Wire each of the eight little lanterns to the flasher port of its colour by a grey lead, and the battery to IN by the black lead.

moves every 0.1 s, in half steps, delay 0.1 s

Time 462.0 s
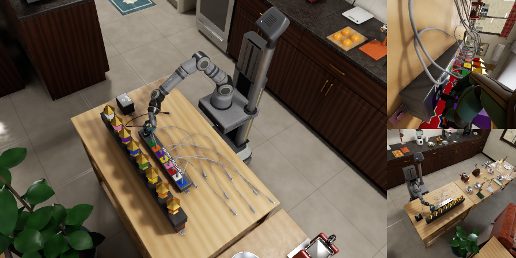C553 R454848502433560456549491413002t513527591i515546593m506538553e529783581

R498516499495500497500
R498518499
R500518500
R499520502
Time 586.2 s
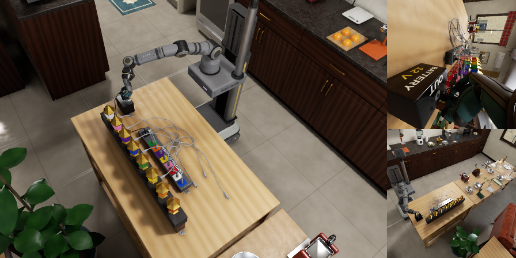C553 R416838555443567453560496420003t514526590i516546592m506537553e500790616

Rt506527482m500501499
R500506500495500496500
R500508500492500494500i507474475
R500512500490500493500
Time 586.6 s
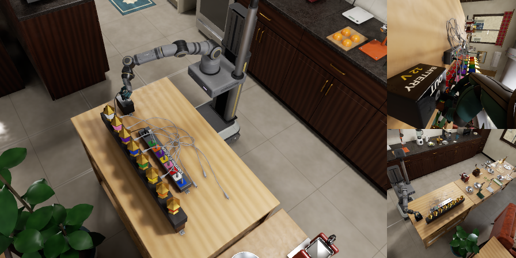C553 R416838555444567451560492421003t514527590i515546592m506538553e499791616

R500514500492500494500
R499516497
R499518497
R499520497
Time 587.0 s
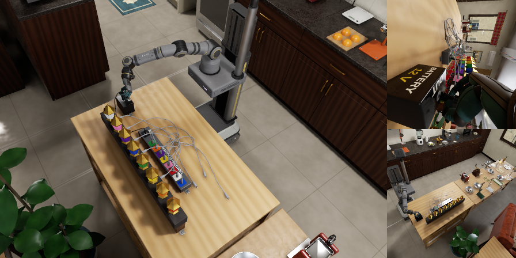C553 R416839555446566448560487421003t513527590i515546593m506538553e498792617

R499520497
R499522497
R499518497
hold
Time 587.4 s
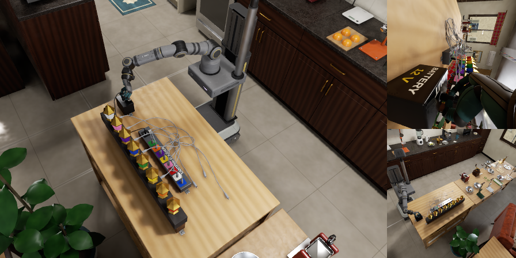C553 R416840555446566448560487421003t513527590i515546593m506538553e498793617

hold
R499508497
R499502497t505521488i505478482
R499500497t502508497i502491495
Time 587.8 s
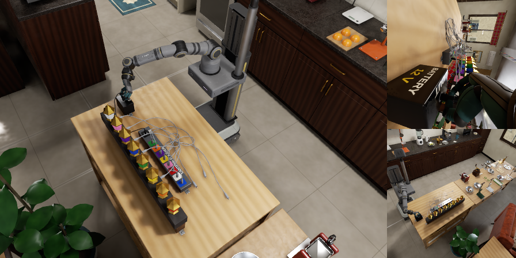C553 R416840555446566448560487421003t513527590i515546593m506538553e498793617

Rt500499500i500501500
hold
Rt500498500i499502500
Rt500497500i499502500
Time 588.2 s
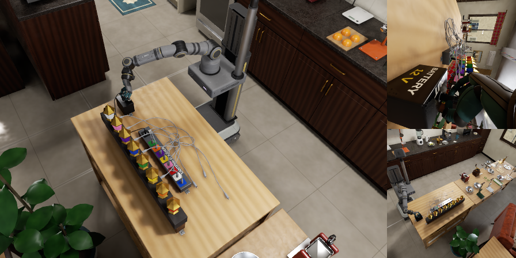C553 R416840555446567449560487421004t513526591i516548593m506538553e498793617

Rt500494500i499507499m500499501
R500498500t500490500i498512498m500499504
Rt501494500i499509499m500500505
Rt501500500i499504500m500500505
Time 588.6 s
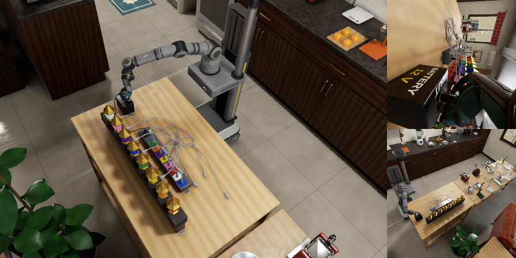C553 R416840555446567448560487421016t512518591i514556592m506537555e498793617

R501500503m500500505
R510498512t501503500m500499504
R523498522m500499504
R538494536m499500503
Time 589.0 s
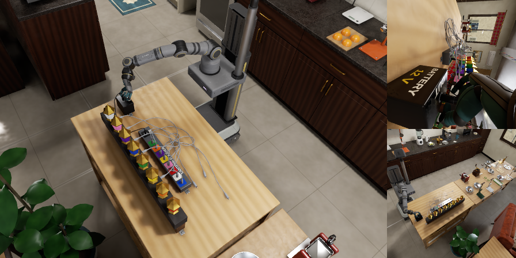C553 R417840555446567448560487421015t514520591i514558592m506537561e498792617

R549484546
R554456549
R553426546
R549402542
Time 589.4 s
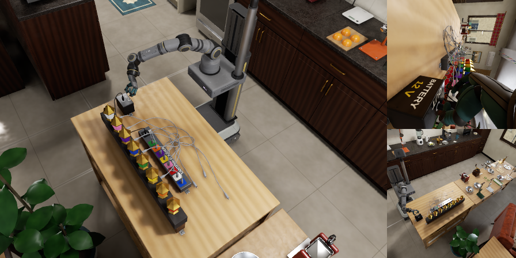C553 R424837562446566448560487421015t514520591i514558592m505537563e504781618

R545392540501498498500
R542394536e554440522
R538402532
R529424523
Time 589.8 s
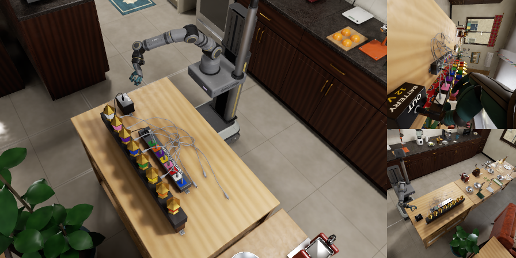C553 R432820568446567448560487421015t514520591i514558592m505537563e514768622

R519446516
R509472509
hold
R501496503
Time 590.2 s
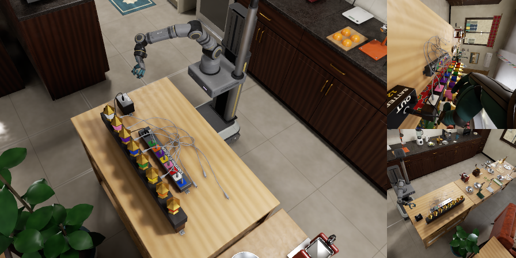C553 R436810572447567448560487421015t514520591i514558592m505537563e519763624

hold
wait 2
R498500499 B500503500
B501509500
B502517500
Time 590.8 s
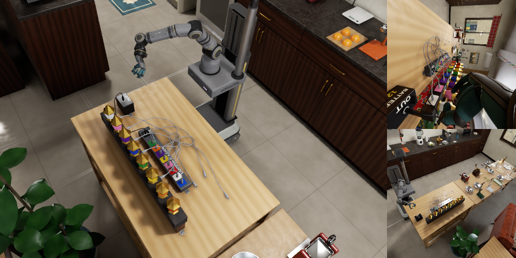C553 R436809572447567448560487421015t514520591i514558592m505537563e520763624

B502524500
B503530500
B503537500
B504543500
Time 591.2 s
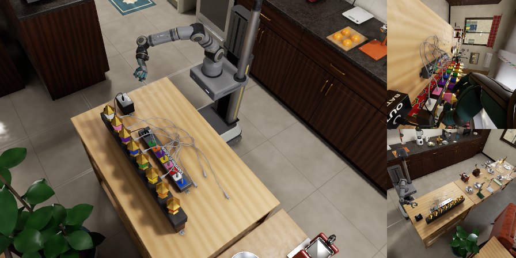C553 R440809566447567448560487421015t514520591i514558592m505537563e524763617

B504549500
B505554500
R500500500 B506560500
B506564500
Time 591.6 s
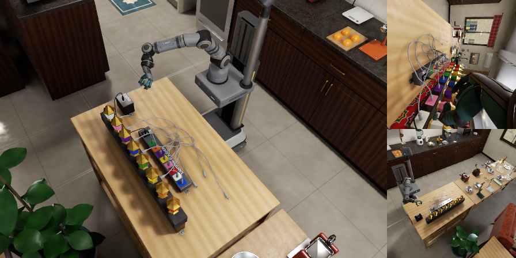C553 R448809550447567448560487421015t514520591i514558592m505537563e533763600

B506568500
B506571500
B507575500
B507577500
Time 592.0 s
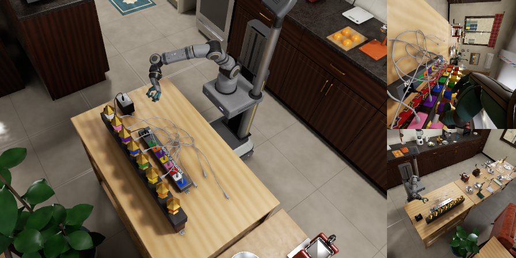C553 R463809525447567448560487421015t514520591i514558592m505537563e546763577

B507579500
B507579500
B507579500
B507579500
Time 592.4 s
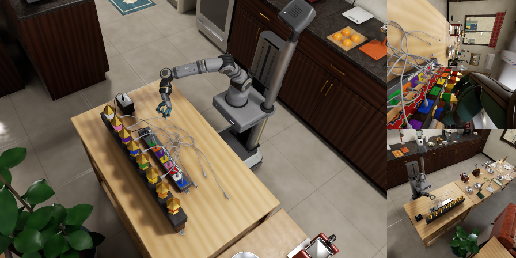C553 R479809497447567448560487421015t514520591i514558592m505537563e562763550

B507579500
B507577500
B507574500
B507571500
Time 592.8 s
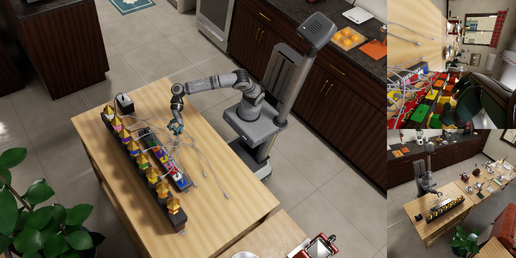C553 R494809470447567448560487421015t514520591i514558592m505537563e578763523

B506568500
B506564500
B505560500
B505555500
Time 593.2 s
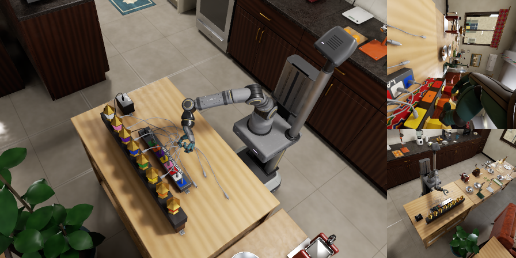C553 R508809446447567448560487421015t514520591i514558592m505537563e591763499

B504549500
B504543500
B504537500
B503530500
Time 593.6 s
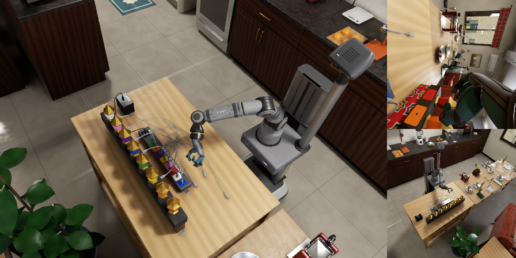C553 R518809428447567448560487421015t514520591i514558592m505537563e601763481

B502523500
B501517500
B501510500
hold
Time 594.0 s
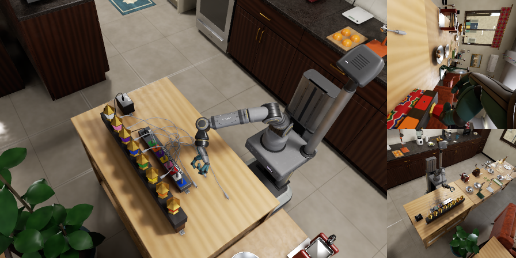C553 R523809420447567448560487421015t514520591i514558592m505537563e606763472

hold
hold
hold
hold
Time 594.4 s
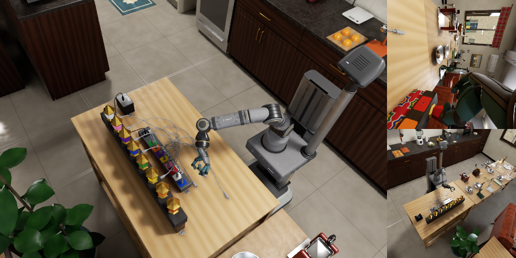C553 R524809419447567448560487421015t514520591i514558592m505537563e607763471

R504502502500504496500
R508504502499508488500
R514508503498514481500
R519510503497518474500
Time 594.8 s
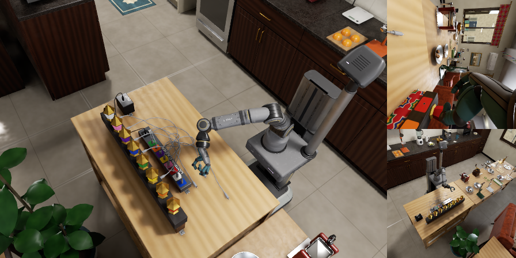C553 R524810419448569449558485420015t514520591i514558592m505537563e607763472

R523514502496522467500
R526516502496526462500
R528518502496528462500
R528518502496528462500
